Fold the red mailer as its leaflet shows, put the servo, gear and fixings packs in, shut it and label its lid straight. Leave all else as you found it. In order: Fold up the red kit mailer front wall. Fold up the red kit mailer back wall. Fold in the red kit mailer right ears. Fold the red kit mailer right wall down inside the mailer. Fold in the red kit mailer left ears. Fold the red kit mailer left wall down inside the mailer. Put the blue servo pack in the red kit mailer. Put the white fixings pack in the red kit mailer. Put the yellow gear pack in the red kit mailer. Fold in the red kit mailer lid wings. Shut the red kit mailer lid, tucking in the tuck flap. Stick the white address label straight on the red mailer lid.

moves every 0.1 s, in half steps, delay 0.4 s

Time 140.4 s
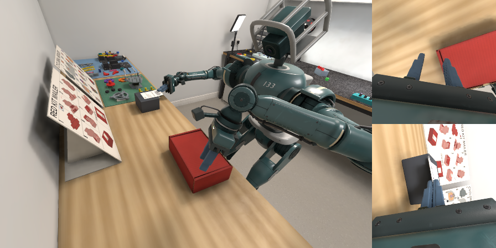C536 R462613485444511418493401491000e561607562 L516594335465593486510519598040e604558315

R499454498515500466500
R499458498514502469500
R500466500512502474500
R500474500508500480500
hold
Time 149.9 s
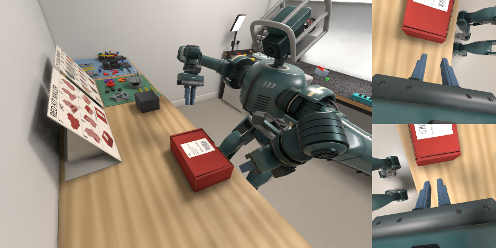C536 R507594416500588453412478458014e500565513 L547589329479588543590500543030e627570311

hold
hold
hold
hold
hold
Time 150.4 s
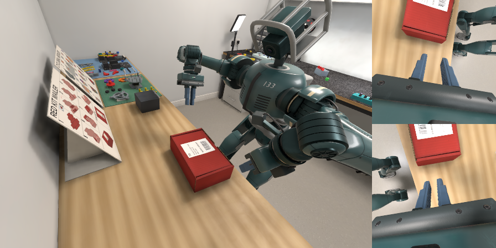C536 R507594416500588453412478458014e500565513 L546589329480588543590500543030e627570311

done
